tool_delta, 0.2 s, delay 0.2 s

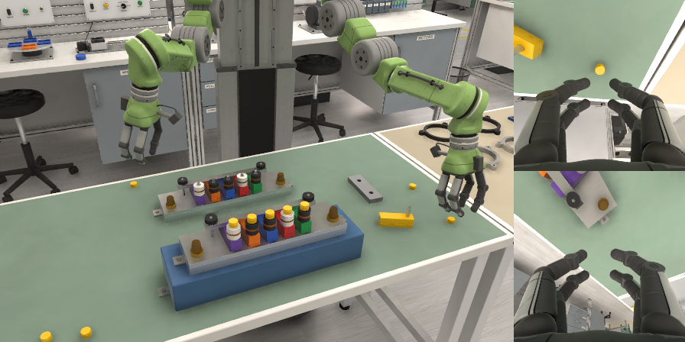R -278 512 926, -20 98 5, -25 0 -97, 33, tips 18 -25 147, 18 24 146, -18 24 146, -18 -25 147. L 489 620 857, 11 97 -22, 90 0 44, 27, tips 18 22 147, 18 -21 146, -18 -22 146, -18 22 147. Base. Camera 680, 0 52 85, 100 0 0

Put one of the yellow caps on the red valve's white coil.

R500500500500500500501t500500500i500500500m500501500r500500500 L502500512500500501501t500499499i500500500m500500500r500501500 B500500500
